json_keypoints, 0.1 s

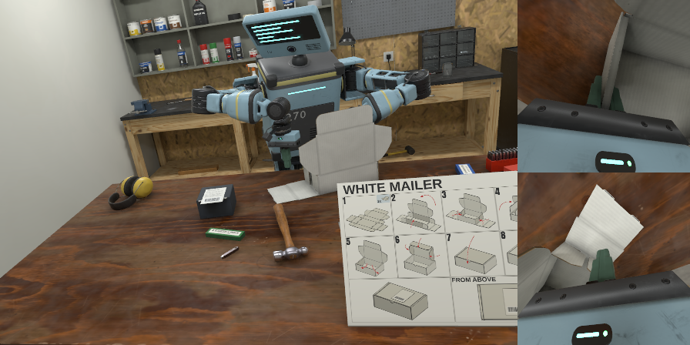R 498 -198 113, 2 2 -100, -62 -79 -3, 0. L 487 112 26, 52 3 -85, 7 -100 1, 9. Base. Camera 1824 -467 633, -92 11 -37, 18 97 -15
{"right": {"points": [495.6, -200.9, 233.0, 504.2, -190.1, 113.4, 491.8, -205.8, 112.8]}, "left": {"points": [424.2, 108.9, 128.7, 487.8, 97.8, 26.4, 485.6, 127.2, 26.1]}, "base": [0.0, 0.0, 0.000]}

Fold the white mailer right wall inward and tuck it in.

{"right": {"points": [495.8, -234.6, 219.1, 500.8, -222.6, 99.3, 493.0, -241.5, 98.9]}, "left": {"points": [425.3, 110.2, 121.4, 490.5, 101.4, 20.2, 488.3, 128.3, 20.1]}, "base": [0.1, 0.0, 0.000]}
